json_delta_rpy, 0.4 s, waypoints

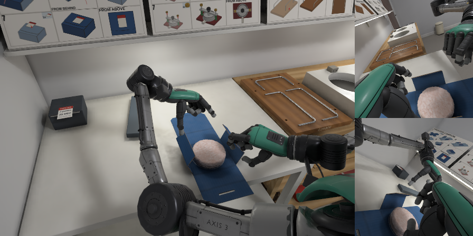R 380 241 935, 35 45 -82, 50 65 57, 18, tips 17 24 106, 17 70 108, 6 43 74, -10 40 66, -21 39 60. L 500 325 957, -25 -31 -92, -34 92 -22, 72, tips 15 12 123, 15 -106 123, 6 -44 75, -9 -41 66, -22 -39 60. Base. Camera -9 464 1406, 76 -11 -63, -14 -99 0

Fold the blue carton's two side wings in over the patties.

{"right": {"position": {"x": -55.4, "y": 16.8, "z": -55.1}, "rotation": {"roll": 7.4, "pitch": -5.9, "yaw": -0.4}, "thumb": {"thumb_x": -0.1, "thumb_y": -0.1, "thumb_z": 0.0}, "index": {"index_x": -0.1, "index_y": -0.6, "index_z": 0.4}, "middle": {"middle_x": 0.2, "middle_y": 0.2, "middle_z": 0.4}, "ring": {"ring_x": 0.0, "ring_y": 0.0, "ring_z": 0.1}, "little": {"little_x": 0.2, "little_y": 0.0, "little_z": 0.1}}, "left": {"position": {"x": 3.1, "y": -7.4, "z": -49.2}, "rotation": {"roll": -1.3, "pitch": -0.3, "yaw": 0.0}, "grip": 0.74, "thumb": {"thumb_x": 0.8, "thumb_y": -0.5, "thumb_z": 0.6}, "index": {"index_x": 0.1, "index_y": 0.6, "index_z": -0.1}, "middle": {"middle_x": 0.3, "middle_y": -0.2, "middle_z": -0.1}, "ring": {"ring_x": 0.0, "ring_y": -0.1, "ring_z": 0.0}, "little": {"little_x": 0.3, "little_y": -0.1, "little_z": 0.1}}, "base": {"forward": 0.0, "left": -0.1, "turn_left": 0.0}}
